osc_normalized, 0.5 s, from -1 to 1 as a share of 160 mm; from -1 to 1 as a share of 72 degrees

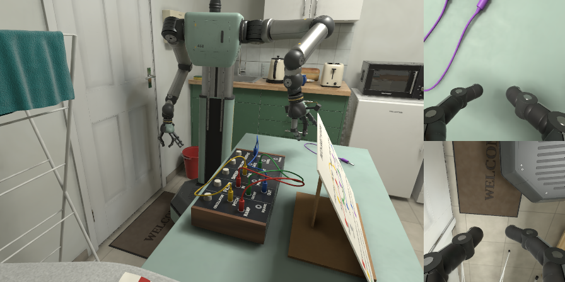R 86 -275 630, 12 -5 -99, 1 100 -5, 25, tips 0 -22 145, 23 102 129, 0 20 147, -23 102 129. L 479 502 909, 1 27 -96, 84 -53 -14, 26, tips 0 23 145, 23 -101 131, 0 -21 147, -23 -102 129. Base. Camera 1573 343 1281, -91 -19 -36, -21 98 1

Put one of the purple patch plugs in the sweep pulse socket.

[0.000, 0.000, 0.000, 0.000, 0.000, 0.000, 0.60, 0.000, 0.000, 0.000, 0.000, 0.000, 0.000, 0.000, 0.000, 0.000, 0.000, 0.000, 0.000, -0.074, 0.511, -0.031, 0.136, -0.284, -0.286, 0.60, 0.000, 0.000, 0.000, 0.000, 0.000, 0.000, 0.000, 0.000, 0.000, 0.000, 0.000, 0.000, 0.000, 0.000, 0.000]
